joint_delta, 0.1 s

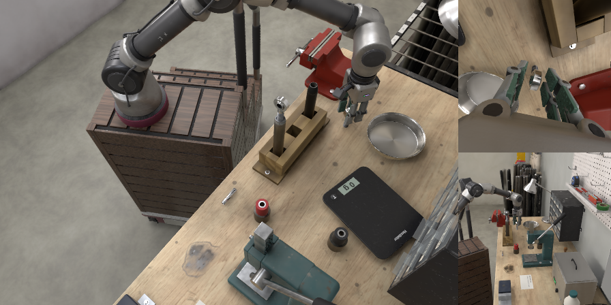R joints -94 42 73 0 66 -21, 284 595 72, 0 0 -100, -91 -42 0, 36. Camera 1003 432 950, -51 -15 -84, -18 98 -7

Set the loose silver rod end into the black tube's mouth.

R500500500500500500477
